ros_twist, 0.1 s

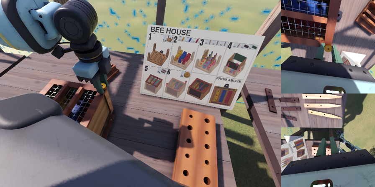R 440 -366 301, 0 0 -100, -86 -51 0, 14. L 376 288 162, 0 -1 -100, 97 22 0, 24. Base. Head 29 52. Camera 189 36 481, 55 30 -78, 48 -88 0

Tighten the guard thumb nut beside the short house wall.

right_twist: {linear: {x: 0.000, y: 0.000, z: 0.000}, angular: {x: 0.00, y: 0.00, z: 0.00}}
right_gripper: {position: 0.014}
left_twist: {linear: {x: 0.006, y: 0.005, z: -0.001}, angular: {x: -0.01, y: -0.02, z: -1.90}}
left_gripper: {position: 0.018}
cmd_vel: {linear: {x: 0.000, y: 0.000}, angular: {z: 0.00}}
head: {pan: 0.00, tilt: 0.00}
